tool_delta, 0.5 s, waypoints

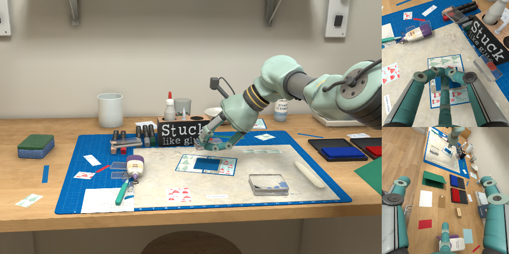R 688 215 942, -84 51 20, 20 -5 98, 142, tips 0 -82 147, 71 41 147, -71 41 147. L 45 381 1029, -66 72 21, -8 -34 94, 0, tips 0 6 147, 6 -4 146, -8 -6 146. Camera 446, 1 32 95, 100 -2 0

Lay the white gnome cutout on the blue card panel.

R500500500 L494495509500500500500t500496498i496503498m504503498
